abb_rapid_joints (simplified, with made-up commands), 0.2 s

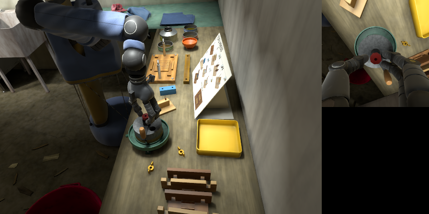R joints 29 131 -45 90 -81 35 118, 263 -961 167, 0 0 -100, 64 -77 0, 35, tips 0 -30 176, 15 28 177, -15 28 178. Torso joints 444. Base. Camera 257 -1622 796, 8 74 -67, 98 -19 -9
MoveAbsJ [28.8,131.2,-45.4,89.8,-80.6,34.8,117.6], v10, fine, tool0;
g_MoveTo 35.1;
Set_thumb [0.0,-29.7,176.4];
Set_index [15.2,27.9,177.4];
Set_middle [-15.2,27.9,177.6];
Set_torso [443.8];
Set_base [0.0,0.0,0.0];

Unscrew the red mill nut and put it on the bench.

MoveAbsJ [28.8,130.8,-45.1,89.6,-81.0,34.6,138.5], v10, fine, tool0;
Set_thumb [0.0,-29.8,176.4];
Set_index [15.2,28.0,177.3];
Set_middle [-15.2,28.0,177.6];
Set_torso [444.6];
Set_base [0.0,0.2,0.0];
